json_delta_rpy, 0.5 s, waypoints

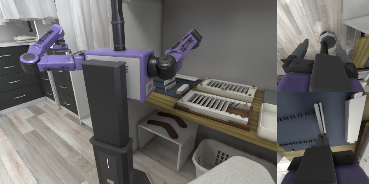R 587 -168 98, 2 3 -100, -28 -96 -3, 5. L 147 537 289, 0 0 -100, 77 -64 0, 94. Base. Camera -672 -415 528, 84 37 -40, 39 -92 -2

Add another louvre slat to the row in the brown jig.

{"right": {"position": {"x": -95.8, "y": -187.1, "z": 3.1}, "rotation": {"roll": 13.0, "pitch": -4.5, "yaw": -0.3}, "grip": 0.00}, "left": {"position": {"x": 0.0, "y": -1.2, "z": 0.6}, "rotation": {"roll": 0.1, "pitch": 0.0, "yaw": 0.0}}, "base": {"forward": 0.1, "left": 0.0, "turn_left": 0.0}}
